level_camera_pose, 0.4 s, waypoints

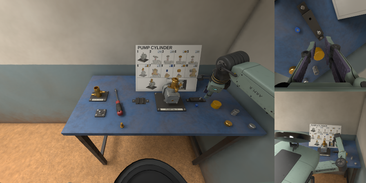R 403 408 413, 24 93 28, 47 -36 81, 22. Base. Camera 493, 0 69 73, 100 0 0
R601602353524593528547464581022 B500500500

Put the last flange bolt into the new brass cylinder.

R601611358501600501550499586022
